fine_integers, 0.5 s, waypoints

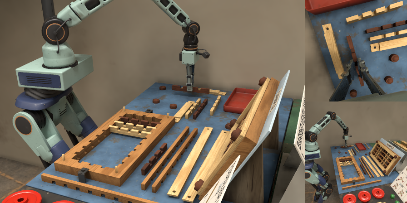R 528 309 52, 0 0 -100, -6 -100 0, 11. Base. Camera 871 -1296 658, -29 88 -38, 95 30 -3
52811,30863,5154,-31395,987,6,1113,0,0,0

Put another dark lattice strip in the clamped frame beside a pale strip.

50499,22799,9739,-31352,986,59,34,1,1,0
